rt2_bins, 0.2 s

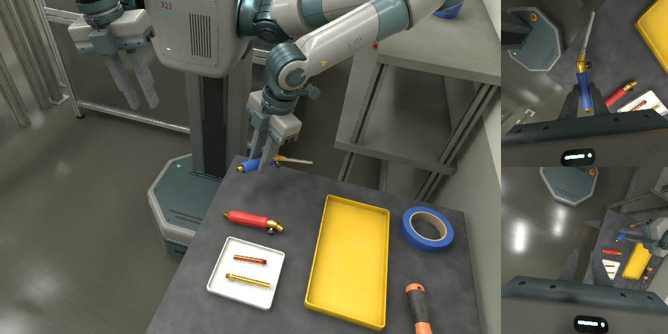R 537 96 261, -6 22 -97, -14 96 22, 30. L 446 318 81, 6 -14 -99, 62 78 -8, 26. Camera 1050 453 680, -69 -17 -70, -30 95 5

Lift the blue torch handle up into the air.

0 131 134 132 135 142 92 196 130 129 133 116 136 173 222
